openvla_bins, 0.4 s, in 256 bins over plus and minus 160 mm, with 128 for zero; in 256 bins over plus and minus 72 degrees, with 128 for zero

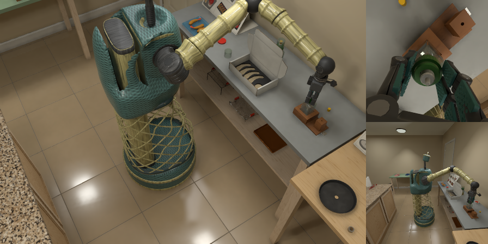R 674 -126 1847, 2 59 80, -49 71 -51, 45. Base. Camera 1569, -2 -60 -80

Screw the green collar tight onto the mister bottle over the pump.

128 128 128 128 128 128 136 128 128 128
